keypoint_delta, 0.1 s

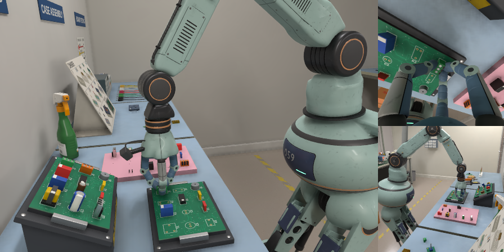R -79 365 646, -1 100 -2, -19 2 98, 8, tips 0 -15 145, 7 8 143, -5 8 142. Base. Camera 400, -1 31 95, 100 3 0

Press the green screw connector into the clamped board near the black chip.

R500503500499500511502500495t500510495i491492493m508492494 B500500500
